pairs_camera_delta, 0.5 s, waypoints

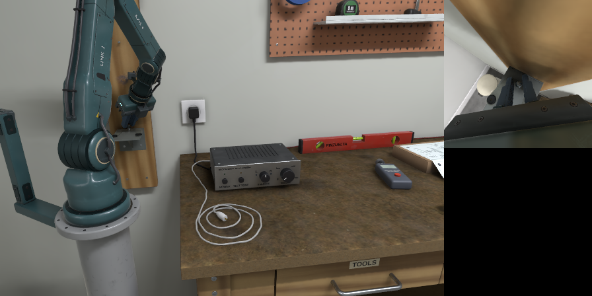R -311 -83 1035, -45 58 67, 68 -26 69, 19. Camera 1271, -3 -94 -34

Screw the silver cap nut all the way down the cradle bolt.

position x=-1 y=+1 z=-1 rotation rx=+0.0 ry=-7.7 rz=-2.7
